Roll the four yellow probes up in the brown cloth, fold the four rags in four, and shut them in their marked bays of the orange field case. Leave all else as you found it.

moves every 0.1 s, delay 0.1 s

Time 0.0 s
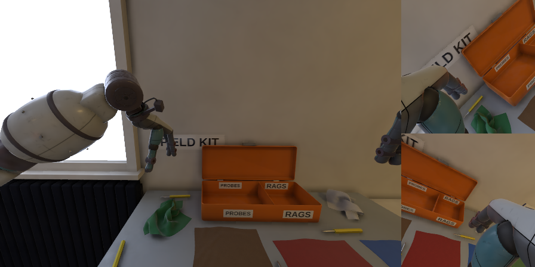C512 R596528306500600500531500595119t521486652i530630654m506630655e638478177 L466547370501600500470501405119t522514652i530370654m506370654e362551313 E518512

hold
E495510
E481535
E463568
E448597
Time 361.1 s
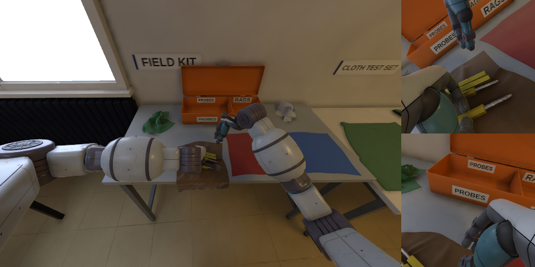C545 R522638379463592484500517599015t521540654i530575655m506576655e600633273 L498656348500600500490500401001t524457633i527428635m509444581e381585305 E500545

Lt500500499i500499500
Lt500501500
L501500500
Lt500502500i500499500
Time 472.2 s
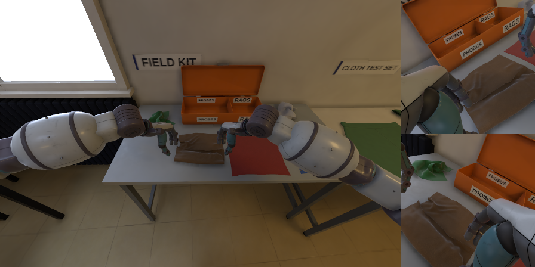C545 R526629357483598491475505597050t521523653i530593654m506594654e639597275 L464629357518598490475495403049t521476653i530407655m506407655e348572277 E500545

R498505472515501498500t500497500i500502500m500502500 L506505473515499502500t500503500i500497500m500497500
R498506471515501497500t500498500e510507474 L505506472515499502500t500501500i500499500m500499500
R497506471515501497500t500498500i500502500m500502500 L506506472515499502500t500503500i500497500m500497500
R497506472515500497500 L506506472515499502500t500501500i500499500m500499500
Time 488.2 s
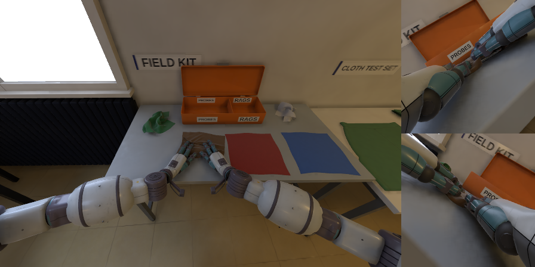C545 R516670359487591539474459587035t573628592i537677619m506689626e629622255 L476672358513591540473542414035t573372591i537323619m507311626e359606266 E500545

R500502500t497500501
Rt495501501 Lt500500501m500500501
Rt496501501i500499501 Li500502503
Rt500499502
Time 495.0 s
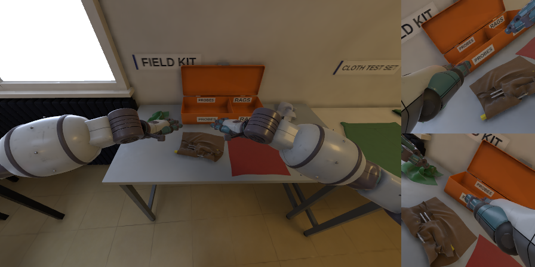C545 R528621357492600502482497598035t573628592i537677620m506690625e638595277 L460621357508600502481503402035t572372591i538323620m507310625e347570276 E500545

R503491506496501500500 L495489506496499500500
R502496503498501500500 L498495503
hold
hold
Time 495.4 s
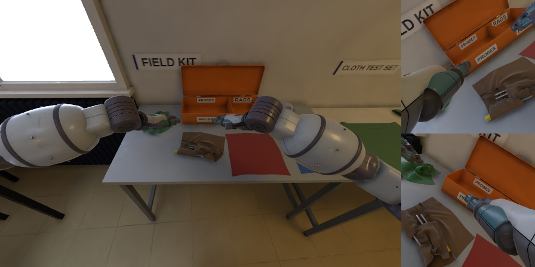C545 R529618359492600498483500599035t573628592i537677620m506690625e637594279 L459618359509600498482500402035t572372591i538323620m507310625e347568277 E500545

hold
Lt504502501i499502502m500502502
Lt522523514i494512513m499522517
Lt526557536i489526523m499586527
Lt500590553i488536526m501623488
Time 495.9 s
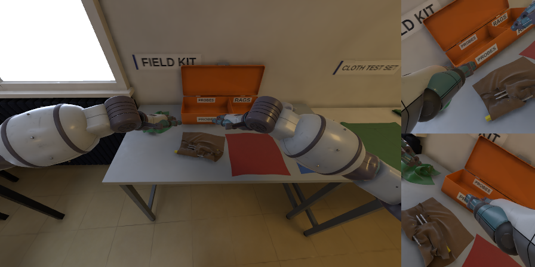C545 R529618359492600499483500599035t573628592i537677620m506690625e637594280 L459618359509600498482500402036t587385601i534330628m506327639e347569277 E500545

Lt447606548i490534520m503599451
Lt431585525i495522510m503544449
Lt449549505
Lt479522496m500503491
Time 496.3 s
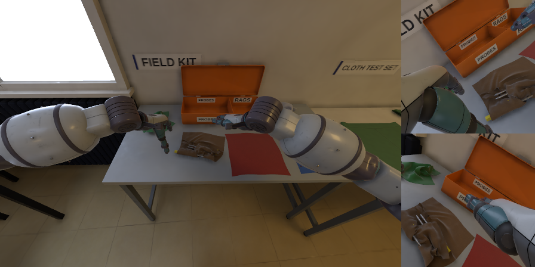C545 R529618359492600499483500599035t573628592i537677620m506690625e637594280 L459618359508600498482500402074t539501655i522369652m508445601e347569277 E500545

Lt490508498m500500493
Rt501500500 Lt492503499
Rt516486508i498492509m500495505
Rt527454529i496477522m500482516
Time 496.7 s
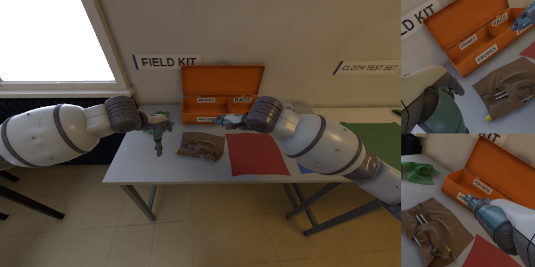C545 R529618359492600499483500599035t575627592i537677620m506689626e637594279 L459618359509600498482500402085t523514652i522370652m508445593e347569277 E500545

Rt510419549i494468526m499468522
Rt464396553i495469521m499454522
Rt426404531i497477512
Rt442441510i498485507m500479505
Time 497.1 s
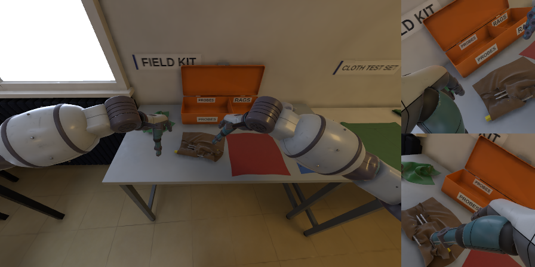C545 R529618359492600499483500599093t573530651i531641649m505646652e637594280 L459618359509600498482500402086t522514652i522370652m508445593e347569277 E500545

Rt467471497i499492503m500490501
Rt487490497
hold
Rm500498500 Lt500497501i500503501
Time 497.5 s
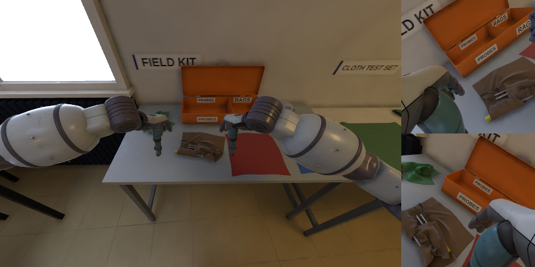C545 R529618359492600499483500599119t523487652i530626655m505631655e637594279 L459618359509600498482500402086t522514652i522370652m508445593e347569277 E500545

R500501501t499500500 L500501501t500499500i500501500
R500502502499500500500t500502501i500501500m500497500 L500502502499500500500t500498501i500503501
R500503504498500499500 L500503503i500501500
R500503505498500499500i500499500e497497506 L500503504498500501500t499497501i499504502
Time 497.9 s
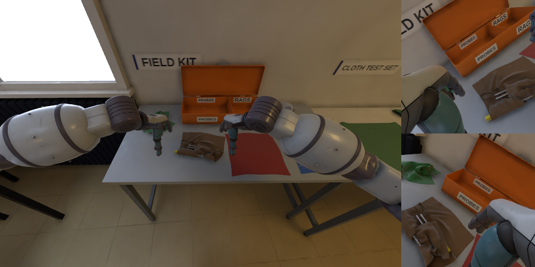C545 R529619359492600498483501599119t521488652i530626655m506629655e637594280 L459619360509600498482499402082t522512652i522373653m508445593e348569278 E500545

R500504506497500499500t500503501i500498500m500496500e497497506 L499504505498499501500t500497501
R501504507497500499500t500507501m500499500 L499504505497499501500t500495500i500505501
R500505507497500499500t500502501 L499505505497500501500t500497501i500505501
R500505507497501499500t500503500i500497500m500497500 L500505506498500502500t500501500i500501500
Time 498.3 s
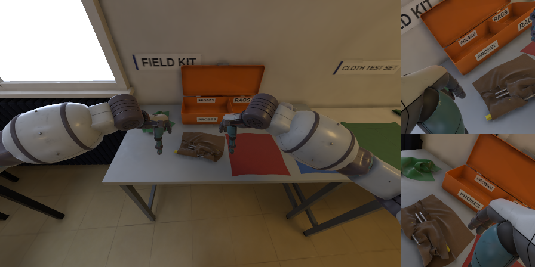C545 R529620362493600494483505598111t522493654i530624655m506626655e635594282 L458620361507600494483495402074t522507654i521378655m508445593e349569279 E500545

R500505507497501499500t500503500i500495500m500495500 L500504506498500502500t500498500i500503500
R500504507497500499500m500493500 L500504506497500501500t500496500i500504500
R500504506497500498500t500503500i500496500 L499504506497500501500t500496500i500504500
R500504506497500498500t499503500i500496500m500495500 L499505506498500501500t500497500i500504500
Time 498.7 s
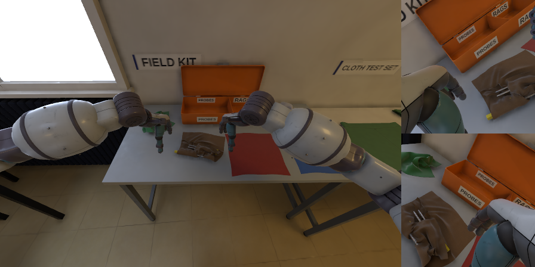C545 R529622364495599489483510598103t522497654i529619655m506620655e633594285 L458622364505599490483491402069t522504654i522383655m508445593e351570282 E500545

R501505507497500499500t499503500i500496500m500495500 L499505506498500501500t500497500i500504500
R500505507497500499500t500505500i500496500m500495500 L500505505497499501500t500495500i500504500
R500505507497500499500t500503500i500496500m500495500 L500504506497499501500t500493500i500504500
R500505507497500499500t500504500i500496500m500495500 L500504506498500501500t500491500i500504500
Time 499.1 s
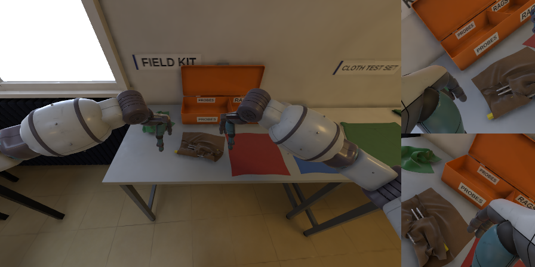C545 R529624367497599485484515598092t521502654i529614655m506614655e631594287 L458624366504599487484488402062t522499654i522388655m508445593e353570284 E500545

R501505507497500499500i500496500m500495500 L499505506498500502500i500504500
R500504506497500498500t500504500i500496500m500495500 L499505506498500502500t500498500i500504500
R500504506497500498500t500507500i501496500m500495500 L500504506497500501500t500499500i500504500
R500505507497501499500t500509500i501496500m500495500 L499504506497500501500t500496499i500504499
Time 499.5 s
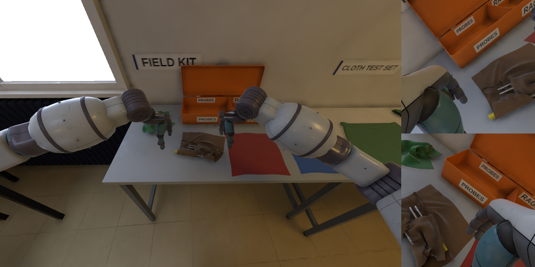C545 R530626369499598480484519597082t521506654i529609655m506608655e628594290 L458626368502599484484484403052t522492654i522393655m508445593e355571287 E500545

R500505507497501499500t500508500i500495500m500495500 L499504506498500501500t500494496i500504497
R501505507497500499500t500508500i500495500m500495500 L500505505498499501500t501491490i500505493
R500504507497500499500t500501500i500495500m500495500 L500504506498499501500t500496494i501505492
R500504507497500499500t500502500i500495500m500495500 L500504506497500501500t500499496i501504492e505497507
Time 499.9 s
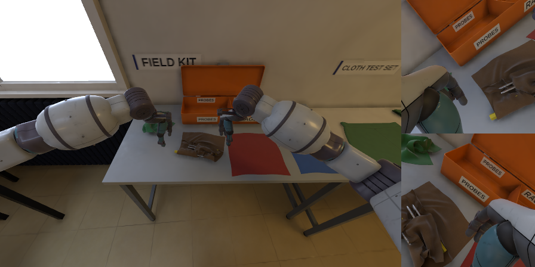C545 R530628372500597476485524596066t521516654i530603655m506601655e626594292 L457628370501598480485480403040t523483647i522400649m508445593e357572289 E500545

R500504507497500498500t500502500i500495500m500495500 L499504506497500502500t500498494i501504492
R501505507497500498500t500505500i500495500m500495500 L499505506t501495490i501504492
R500505506497500499500t500503500i500495500m500495500 L500506505498500501500t501495490i501504492
R500505506497500499500t500505500i500495500m500495500 L499505506498500501500t501495493i501504495
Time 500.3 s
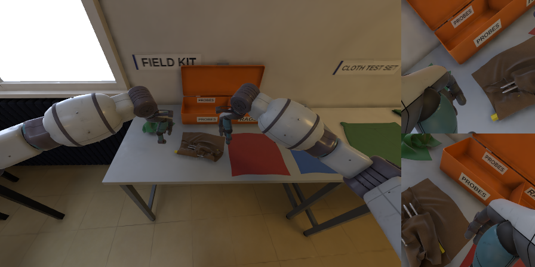C545 R530630375502596470485529594055t521519654i530596655m506594655e622594296 L457630373499597476486476404031t523478637i524407637m508445593e359571292 E500545

R500505507497500499500i500495500m500495500 L499504506497500501500t501496496i501503498
R500506507497500499500t500506500i500495500m500495500 L499505506497500501500t501497499i501505500
R500505507497500499500t500505500i500495500m500495500 L500505506498500501500t500498499
R500504506497500498500t500505499i500495500m500495500 L500504505498500501500t500498500i500505500
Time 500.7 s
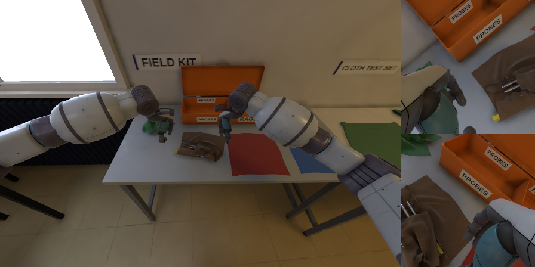C545 R530632377503594467486533593045t521524654i530590655m506588655e620594297 L457632375498596472486472405025t524474633i525412635m508445593e361572294 E500545

R500503506t500506499i500495500 L500503505498499501500t500497500i500503500
R500503505498501499500t500505500i500496500m500497500 L500503504498500501500t500496500i500503500
R501502503t500504500 L500503503499500501500t500496500
R501502502t500501500i500498500 L499501502t500499500i500501500
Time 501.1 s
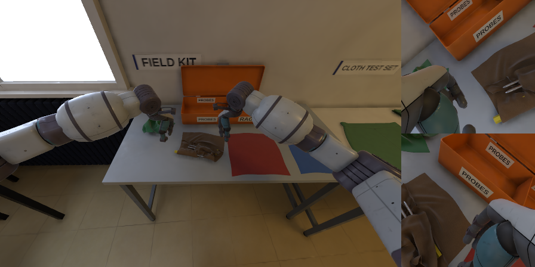C545 R530633379504593463487537592033t522531653i530584655m506584655e617594300 L457633376496595470487469406019t524470633i525416635m508445593e363572296 E500545

R500501501t500506499i500495499m500497499 Lt500498499i500503499m501500499
Rt500501500i500499500m499500500 Lt500499500i500500501m501500500
Ri500501500m500501500 Li500502500
Lt500499500i500499500m500500501
Rt499500500m500499500 L501501500t500499500
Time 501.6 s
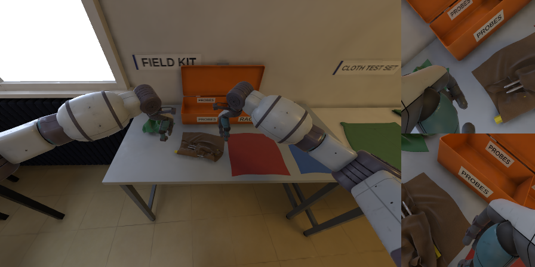C545 R530634379504593463487537592029t522533653i530582655m506583654e617594300 L456633377496595470487470406016t524468633i526418635m509445593e364572296 E500545

R499502499t500501500m500499500 L502503498501500500500
R497504499501500500500t500502500i500497500m500498500 L503506496504501500500
R494507498503501500500i500499500m500499500 L504509494506502499500
R492508498504501500500t500506499i500496499m500498499e501503498 L506513492508502498500t500499500
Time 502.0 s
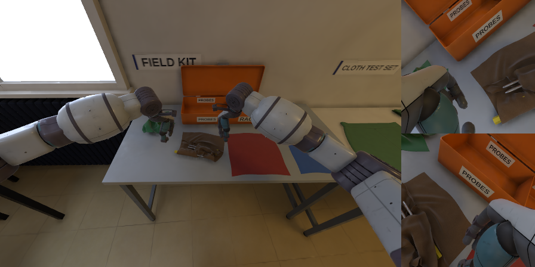C545 R529635379504593464487536592027t521534653i530581655m506582654e617594300 L457635376496596473486473405016t524467633i526417635m509445593e363573296 E500545

R491511498505502500500t500501500i500498500m500498500 L508516490510502498500
R492512499505502500500t500503500i500496500m500496500 L509518489511502498500
R492514498505502500500t500502501m500496501 L509519489511502498500t500498499i500503499m500500499
R492514498504501501500t500503500i500496500m500496500 L508519490511503498500t499500500i500501500m499500500e494510487
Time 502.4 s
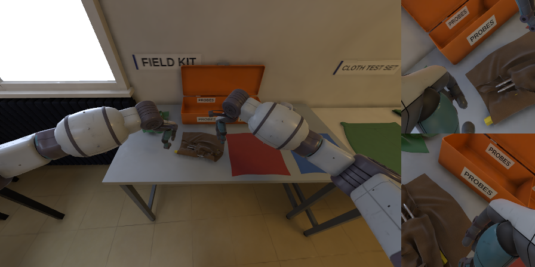C545 R526639379504595470490530595020t522538653i530578654m506578654e617596299 L461641373498599487483486402015t524466633i526417635m509445593e361577291 E500545

R492515497504501501500t500504500i500496500m500495500 L508520491510503498500t500498499i500502499m500500499
R494514498504501500500t500505500i500496500m500495500 L507519493507502498500t500500501i500499501m500500501
R496514499i500496500m500496500 L505519495504501499500
R498512500t500501500i500499500m500499500 L502515498
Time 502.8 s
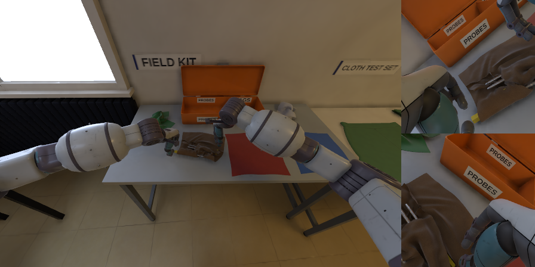C545 R523646378503597476491525597008t522543653i530572654m506572655e616601296 L464650370500600499479499402013t524465633i526418635m509446593e359583286 E500545

R500508500t500506498i500496499m500497499 L502512499501500500500
R500505500t500502500i500499500m500499500 L501508500
Rt500505499i500497499m500498499
R500501500t501509497i500494498m500497499
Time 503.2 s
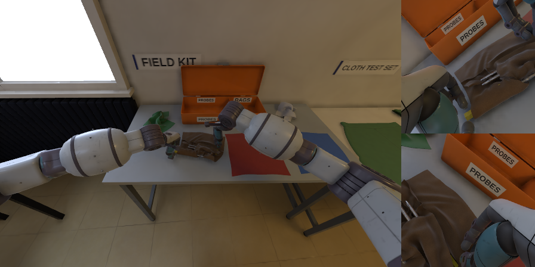C545 R523648378503597476491525597003t522546653i530570654m506570654e616602296 L464654369500600500479499402013t524465634i526418635m509445593e359585285 E500545

Rt499498501i500501501m500501501
Rm500502501
Ri500503501
R500501500t500498500
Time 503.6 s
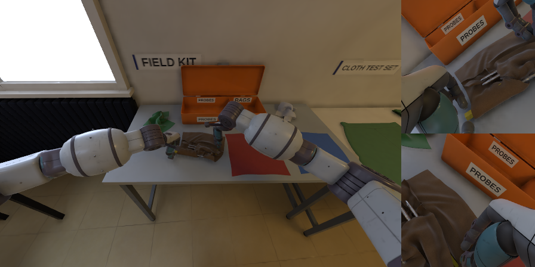C545 R523648378503597476491525597005t521545653i530571655m506571655e616602295 L464654370500600500479500402013t524465634i526418635m509445593e359585285 E500545

R500503500
R500504500
R500504500
R500503500500501501500
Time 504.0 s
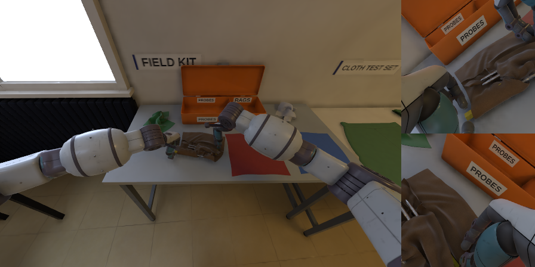C545 R523650378503597476491524597005t521545653i530571655m506571655e616602295 L464654370500600500479500402013t524465634i526418635m509445593e359585285 E500545

R500503500
R500503500
R500504500
R500504499
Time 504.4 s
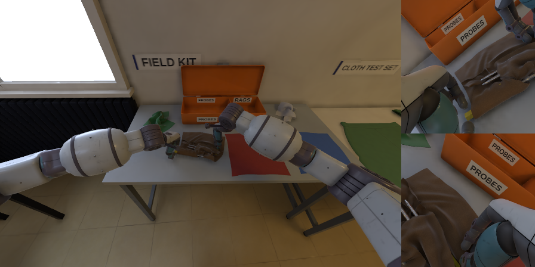C545 R523650379502597476492524597005t521545653i530570654m506571655e616603295 L464654370500600500479500402013t524465634i526418635m509445593e359585285 E500545

R500500500
Ri500502501
R500500500i500502501
hold
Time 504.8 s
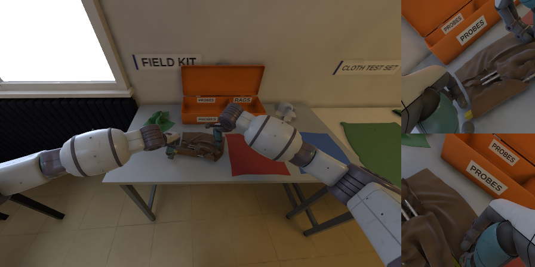C545 R523650379502597476492524597005t521545653i530570654m506571654e616603295 L464654369500600500479500402013t524465634i526418635m509445593e359585285 E500545

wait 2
Ri500502500
hold
R500502500
hold
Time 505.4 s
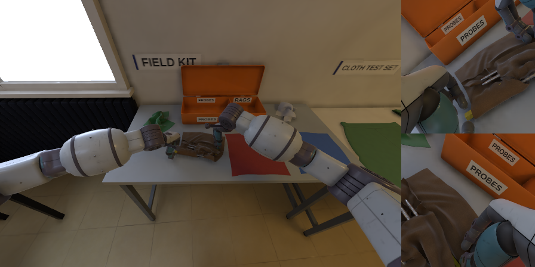C545 R523650379502597476492524597005t521545653i530570654m506571654e616603295 L464654370500600500479500402013t524465634i526418635m509445593e359585285 E500545

R500502500i500502501
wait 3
R500503499 L500502501i500501500
Ri501503501 L501504502
hold
hold
R500503500i500504501
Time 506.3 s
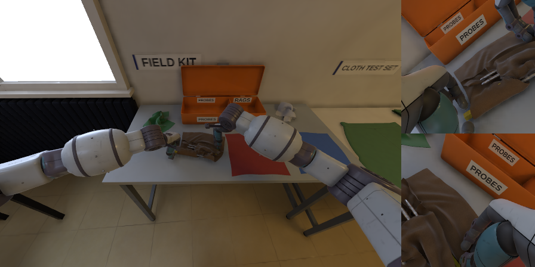C545 R523650379502597476492524597005t521545653i530570654m506571654e616603295 L465655370500600500479499402013t524466634i526418635m509445593e360585285 E500545

Ri500504502
hold
Ri500505502 L500501500
L500503500
Ri500506501 L500504500
R500503500 L500503501500500499500
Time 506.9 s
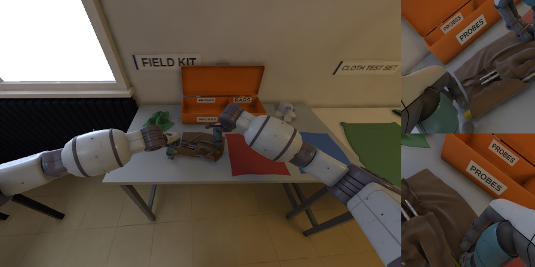C545 R523650379502597476492524597005t521545653i530569655m506571654e616603295 L464655370500600500479500402013t524466634i526418635m509445593e360586285 E500545

L500503501
R500502500i500506502 L500503500
L500503500
Ri500506502 L500503500
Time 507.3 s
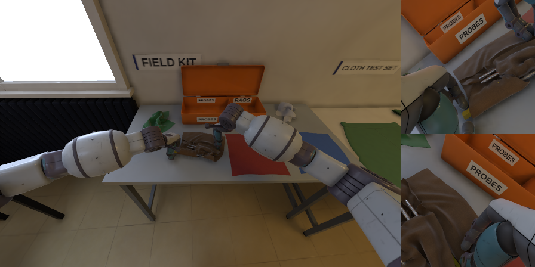C545 R523650379502597476492524597005t521545653i530570654m506571654e616603295 L464656370500600500479500402013t524466634i526418635m509445593e360586285 E500545

R500503500 L500504501
L500504500
L500500500
hold
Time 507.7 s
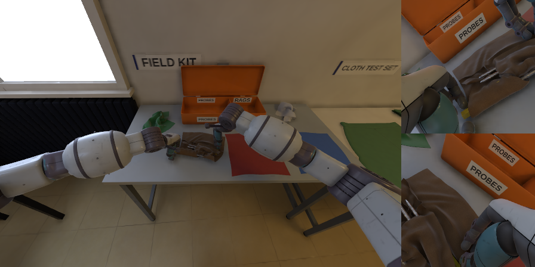C545 R523650379502597476492524597005t521545653i530571655m506571654e616603295 L464657370501600500479500402013t524466634i526419635m509445593e360587285 E500545

Ri501506501
hold
hold
Li500499500
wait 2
L500501501m500500499
R500503500i500505502
hold
L500501500
hold
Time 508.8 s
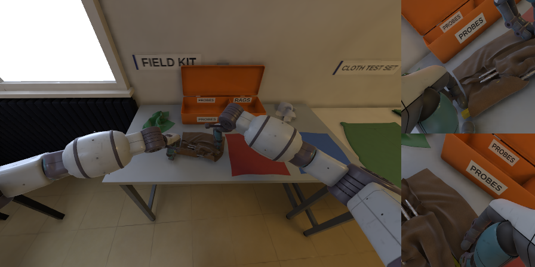C545 R523650379502597476492524597005t521545653i530571655m506571654e616603295 L464657370500600500479500402013t524466634i526418635m509445593e360587285 E500545

Lt500497499i500502500
Lt500495499i500505500
Lt500496500
Li501505500
Lt500499500i501505500
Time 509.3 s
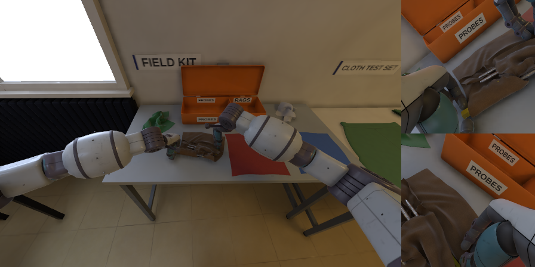C545 R523650379502597476492524597005t521545653i530571655m506571654e616603295 L464657370500600500479500402007t524461633i526422635m509446593e360587285 E500545

Lt500499500
Lt500497500i500504501
R500503500 Lt500499500i500499500
Lt500499499i500501499
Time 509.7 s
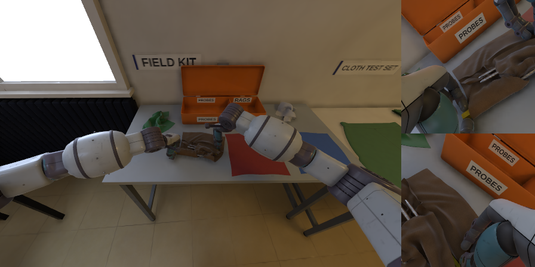C545 R523650379502597476492524597005t521545653i530571655m506571654e616603295 L464657370500600500479500402003t524460634i527427636m509446593e360587285 E500545

L500502500t500498498i500502498m500501496
Li500503499
Lt500497499i500504499m500500496
L500502501m500500496
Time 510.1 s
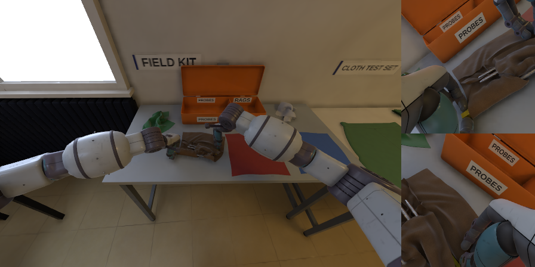C545 R523650379502597476492524597005t521545653i530571655m506571654e616603295 L464657370500600500479500402002t524459632i527427635m509446589e360587285 E500545

Lm500500496
Lm500500496
Ri500505502 L500501500m500500496
hold
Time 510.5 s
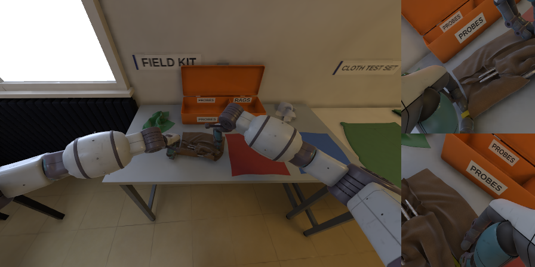C545 R523650379502597476492524597005t521545653i530571655m506571654e616603295 L464657370501600500479500402002t524460633i527428634m509446584e360587285 E500545

Lm500499498
L500502501
R500503500i500506501
hold
hold
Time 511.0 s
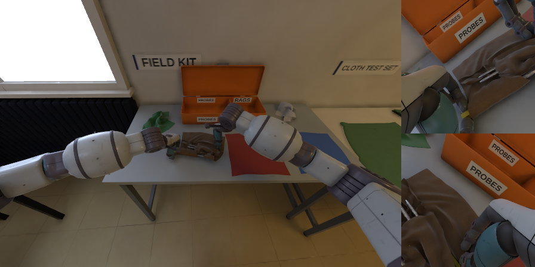C545 R523650379502597476492524597005t521545653i530571655m506571654e616603295 L465657370501600500479500402003t524460633i527428634m509445581e360587285 E500545

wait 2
Lt501496499i501503499m500500499
L499501501i501504499m500499498
L498500501t501495499
L496500501
L495500501
R501502500 L494500502
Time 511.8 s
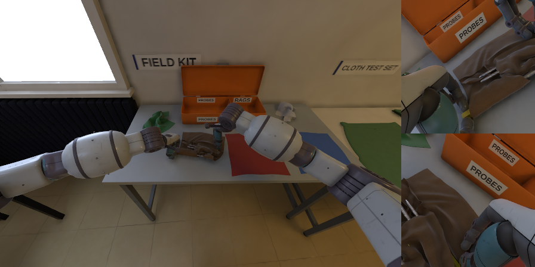C545 R523650378502597476492524597005t521545653i530571655m506571654e616603295 L464657370500600500479500402002t525459633i527428635m509444579e359586284 E500545

L494500502
R501503500 L494500502
Ri501504501 L494500502
R500503500 L494500502
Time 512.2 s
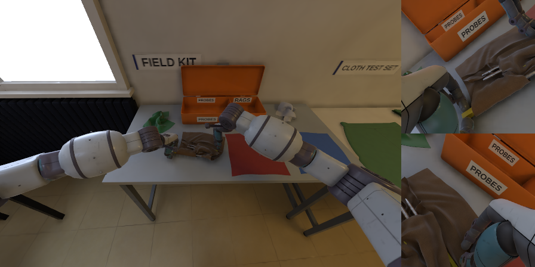C545 R523650378502597476492524597006t521545653i530572655m506571654e616603295 L461657371500600500479500402002t525459633i527428635m509444579e358586283 E500545

L494500502
Ri500504501 L494500501
L494501501
Ri500504501 L494501501
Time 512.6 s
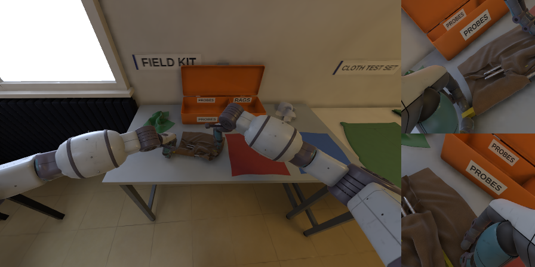C545 R523650378502597476492524597006t521545653i530571655m506571654e616603295 L459657371500600500479500402002t525459633i527428635m509444579e357585282 E500545

L494500502
Ri500503501 L494500502
L494500502
L494501501
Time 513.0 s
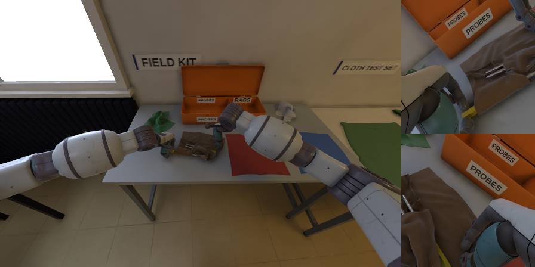C545 R523650378502597476492524597006t521545653i530571654m506571654e616603295 L457657372500600500479500402002t525459633i527428635m509444579e356584281 E500545

R500503500 L494500501
L494501501
L494500502
L494501502
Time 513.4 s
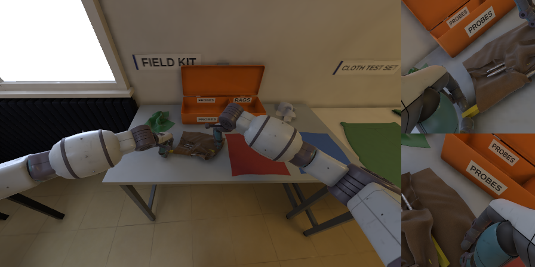C545 R523650379502597476492524597005t521545653i530571654m506571654e616603295 L454657372500600500479500402002t525459633i527428635m509444579e355584280 E500545

L494500502
L494500501
Ri500503502 L494500502
L494500502
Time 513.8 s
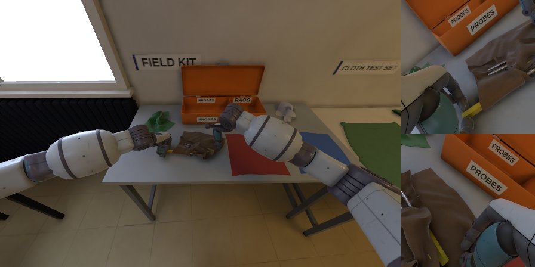C545 R523650379501597476492524597005t521545653i530571654m506571654e616603295 L452657373500600500479500402002t525459633i527428635m509444579e354583279 E500545

L494501502
L494500501e496495498
L494500501e496495498
L493500502e497496498
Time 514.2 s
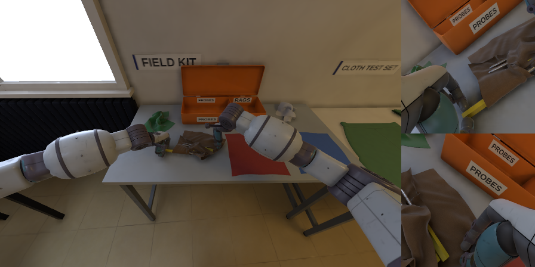C545 R523650379501597476492524597005t521545653i530570655m506571654e616603295 L450657373500600500479500402002t525459633i527428635m509444579e353582278 E500545

Ri500504500 L494502501500500500500e497498497
L494501501
L495501501
R501502500 L496500502
